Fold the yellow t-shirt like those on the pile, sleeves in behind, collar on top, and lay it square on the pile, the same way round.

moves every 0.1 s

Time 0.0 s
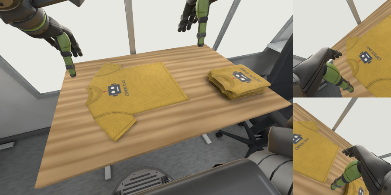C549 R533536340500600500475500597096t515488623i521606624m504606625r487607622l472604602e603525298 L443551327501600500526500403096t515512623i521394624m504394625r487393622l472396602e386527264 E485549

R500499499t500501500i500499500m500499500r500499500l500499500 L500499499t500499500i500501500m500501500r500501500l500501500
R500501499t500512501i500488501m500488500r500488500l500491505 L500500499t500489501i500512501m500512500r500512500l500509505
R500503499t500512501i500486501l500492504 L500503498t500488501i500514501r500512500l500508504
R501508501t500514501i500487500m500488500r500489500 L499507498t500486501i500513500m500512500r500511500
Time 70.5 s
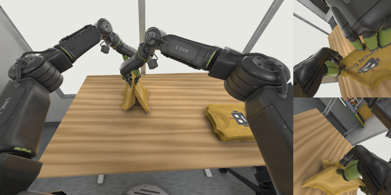C545 R481583352500599515400500494003t514529624i521548625m503548626r487548622l472549609e562541301 L479582386499598518400500495000t517450622i521431624m503438626r487439622l472436609e423548314 E508545

R502478493 L502478493501500500500
R503479492 L503479492502500500500
R503479491501500501500 L503479491
R503480490502500501500 L502480491501500500500
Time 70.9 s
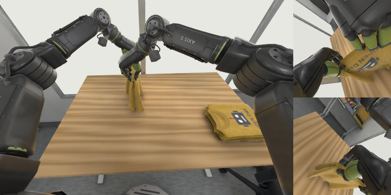C545 R482574349499599517400500494003t514529624i521548625m503548626r487548622l472549609e564536299 L480573383499598520400500494000t517450622i521431624m503438626r487439622l472436609e421544313 E508545

R503480490 L502480490501500500500
R502481490501500500500 L503481489501500500500
R502483491 L503483491501500500500
R502486492501501500500 L502486493501500500500
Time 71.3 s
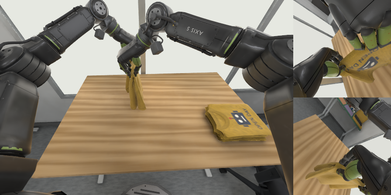C545 R483567345499598518400500494003t514529624i521548625m503548626r487548622l472549609e567532298 L481566380499598522400500495000t517450622i521431624m503438626r487439622l472436609e419541311 E508545

R502490494 L502491495
R501494496 L501494496
hold
hold
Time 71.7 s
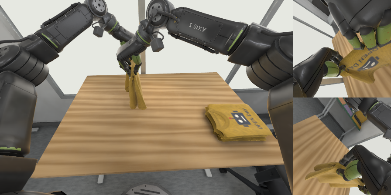C545 R483565345499598519400500495003t514529624i521548625m503548626r487548622l472549609e567530297 L481564379499597522400500495000t517450622i521431624m503438626r487439622l472436609e418540311 E508545

hold
hold
hold
hold
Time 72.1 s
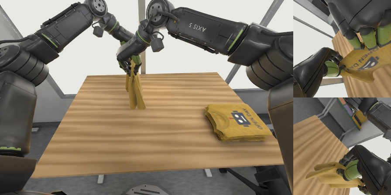C545 R483565345499598519400500495003t514529624i521548625m503548626r487548622l472549609e567530297 L481564379499597522400500495000t517450622i521431624m503438626r487439622l472436609e418540311 E508545

hold
hold
hold
hold
hold
